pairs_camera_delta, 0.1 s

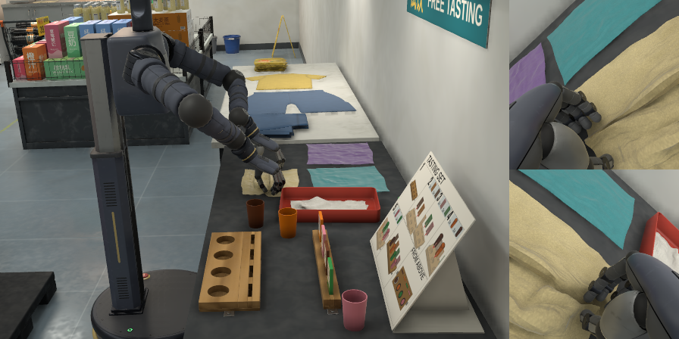R 49 67 2041, 6 92 38, 100 -6 -2, 14, tips 16 34 123, 21 58 125, 4 69 125, -13 60 122, -28 62 110. L 54 -1 2222, 5 95 32, -99 2 11, 41, tips 15 -18 124, 21 -74 126, 4 -73 126, -12 -74 122, -27 -77 109. Base. Camera 785, -4 -94 -35

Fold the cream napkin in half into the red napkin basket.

R: position x=-1 y=+3 z=+1 rotation rx=+0.0 ry=+0.0 rz=+0.1 grip=+3 thumb thumb_x=-1 thumb_y=-3 thumb_z=+1 index index_x=+0 index_y=+1 index_z=+0 middle middle_x=+0 middle_y=-2 middle_z=+0 ring ring_x=+0 ring_y=-1 ring_z=+0 little little_x=+1 little_y=-1 little_z=+0 | L: position x=-1 y=+2 z=+0 rotation rx=+0.0 ry=+0.0 rz=+0.2 grip=-2 thumb thumb_x=+0 thumb_y=-2 thumb_z=+0 index index_x=+0 index_y=+0 index_z=+0 middle middle_x=+0 middle_y=+1 middle_z=+0 ring ring_x=+0 ring_y=+0 ring_z=+0 little little_x=+0 little_y=+0 little_z=+0 | base forward=+0 left=+0 turn_left=+0.0
